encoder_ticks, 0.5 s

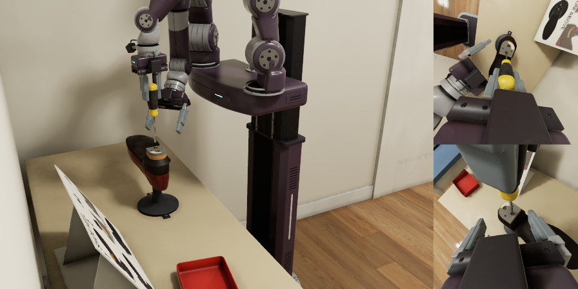R joints -40 11 47 124 0 -47 0, 342 46 278, 54 45 -71, 64 -77 0, 94. L joints -24 6 25 103 -1 46 117, 377 50 390, 0 1 -100, 100 4 0, 29. Torso joints 837. Base. Camera 897 1264 795, -48 -78 -40, -85 53 -1
1595,2179,2582,3455,2044,1517,2050,94,1775,2113,2334,3220,2039,2574,3376,29,837,0,0,2048

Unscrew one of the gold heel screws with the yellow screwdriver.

1595,2178,2582,3455,2045,1518,2050,94,1779,2105,2329,3222,2041,2583,3362,0,836,0,0,2048
